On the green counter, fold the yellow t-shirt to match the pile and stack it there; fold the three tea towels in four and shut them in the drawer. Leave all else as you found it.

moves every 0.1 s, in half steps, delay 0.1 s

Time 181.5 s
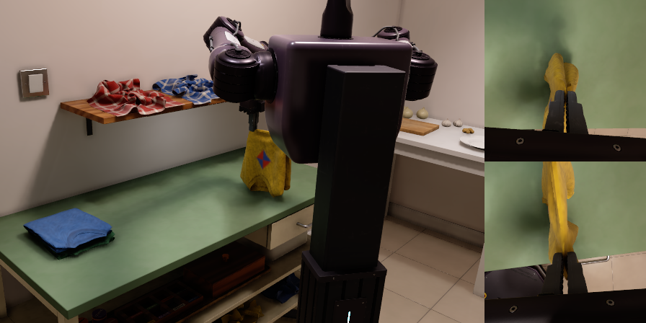C520 R540622657491596525569487572005e617536628 L515622681500598517568487572003e489533600

R478512474499500503500 L476514470499500503500
R477512472499500503500 L476514470498500504500
R476514470497500502500 L476514470
R478516474497500502500 L477514472497500502500
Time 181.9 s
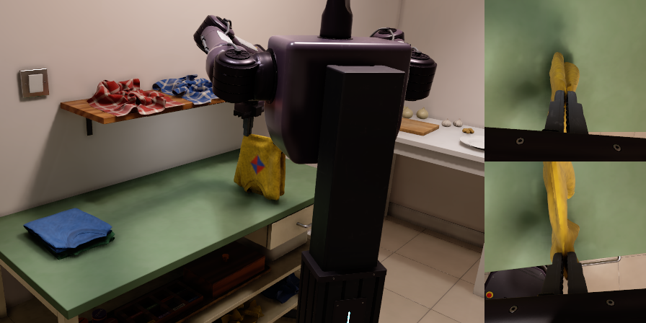C520 R535626651489596524569490572005e613537628 L510626675497599516568490573003e483532599

R479516475 L478516474
R479518475498500504500 L478518474497500502500
R479518475 L478518474
R481520474497498502500 L481520474497500502500
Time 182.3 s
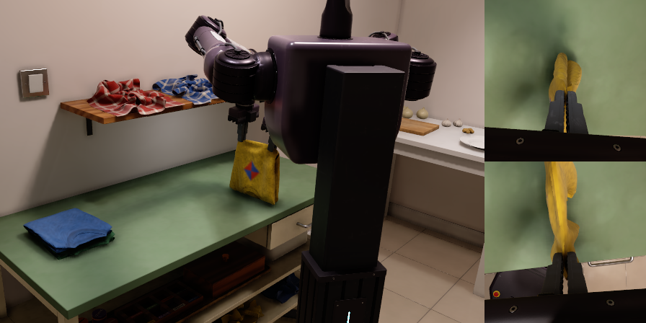C520 R530630647487597522569493572005e610540629 L505630670496599514568492573003e477533597

R481522474497498502500 L481524474498500504500e496508501
R481526474497500502500 L478526474498500504500e494504499
R479528475497500502500 L478526474497500502500e493510500
R479528475497500502500 L478526474497500502500e490514499
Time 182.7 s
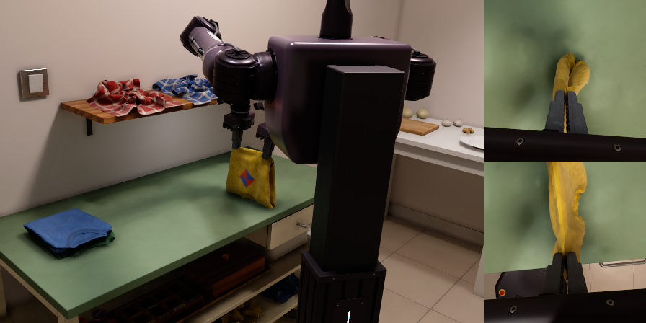C520 R526635641486597519568495573005e606544629 L500635665494599512568495573003e474533596

R480528473497500502500 L480528473497500502500e484524498
R478528474498500504500 L480530473498500504500e482532498
R478530474497500502500 L477530472498500504500
R480530473497500502500 L477530472497500502500
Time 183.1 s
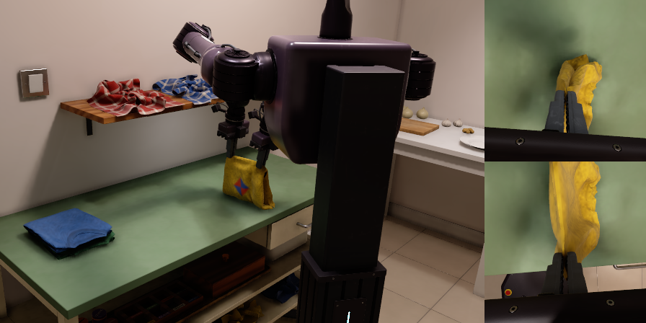C520 R521642636484597517568498573005e601548629 L495642660492599510568498573003e469537595

R480528473497500502500 L478528474497500502500
R478528474497500502500e479516497 L480528473498500504500
R478528474497500502500 L478528474498500504500
R478528474497500502500 L477528472497500502500
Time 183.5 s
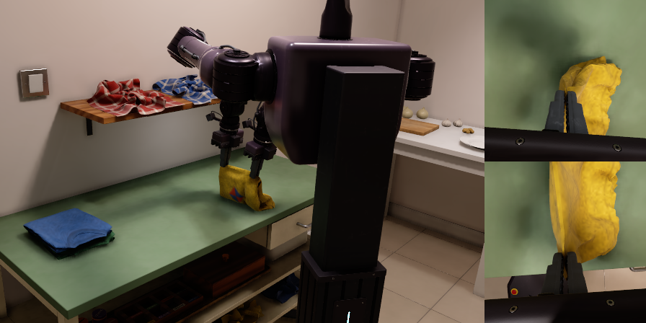C520 R515649631483597514568501573005e596553628 L490649654490599508568501573003e465540594

R477530472497500502500 L477528472
R477532469 L476532470497500502500
R475530469497500502500 L476532468
R475530469e486516493 L475532469498500501500e479530490
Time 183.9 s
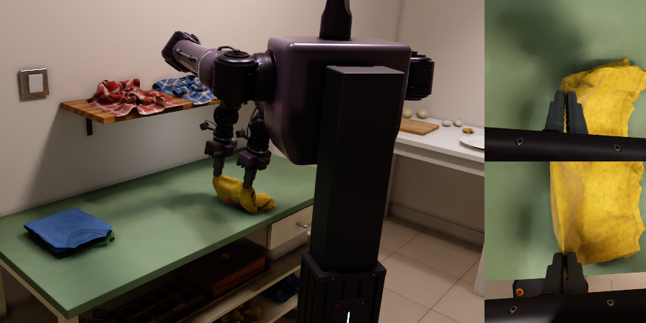C520 R510656625482598512568504573005e591558626 L484656648489599505568504573003e462543592

R476532470497498502500e488508493 L475532469497500502500e481532489
R476532470e468526485 L475532469
R476530470497500499500e469534482 L476530470498500501500
R479528471496500501500e473526484 L479528471497500502500e489524491
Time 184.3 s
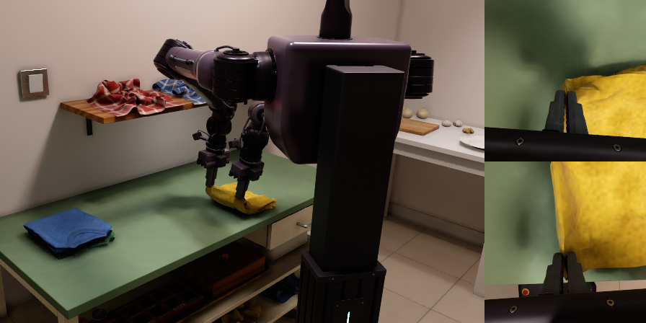C520 R504663618481598510567506574005e584563624 L478663642488599503568506573003e457548589

R480526473497500502500 L478524474e485532488
R481522474497500502500 L481522474497500502500e487532487
R482520476 L482520476e487530487
R484518479498500501500 L484518479498500501500e492520491
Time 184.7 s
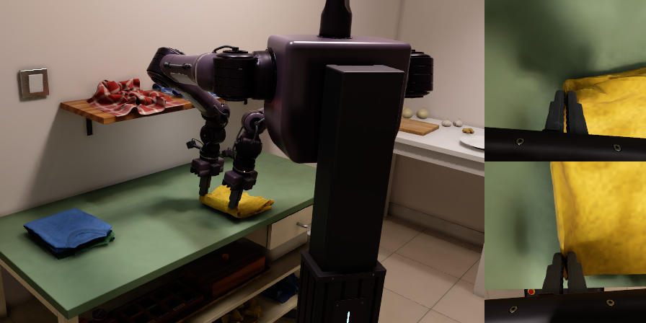C520 R499669613480598507567508574005e579567620 L474669637487599501568508573003e453554586

R487516480498500501500 L484516479e494516494
R486512483498500501500 L486512483498500501500
R488514482496500501500 L488512482
R491510487 L490508485498500501500
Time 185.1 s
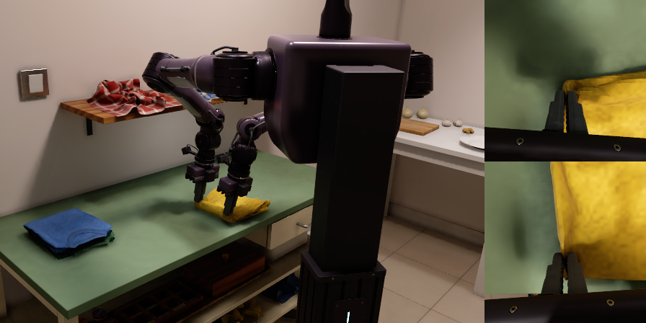C520 R495673609480598505567510574005e575570617 L470673633486599500568509573003e450557583

R493504490 L495506489496500501500
L498502494
R503500498
hold
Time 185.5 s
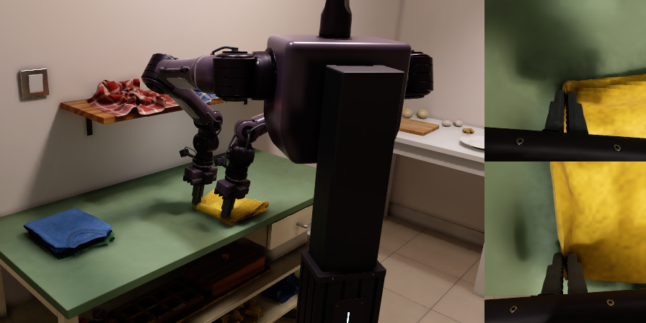C520 R494674608480598504567510573005e573572616 L469674631487599498567511573003e450558583

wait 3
L501498497
hold
L501498497
hold
hold
R501498497500500500510 L501498497500500500510
R501498497500500500508
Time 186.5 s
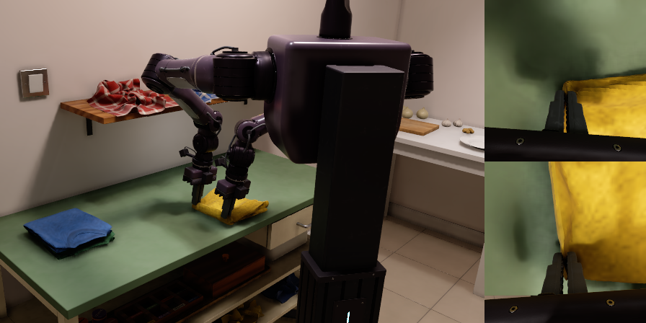C520 R494674608480598504567510573005e573572616 L468674631487599498567511573003e449557583

hold
hold
hold
hold
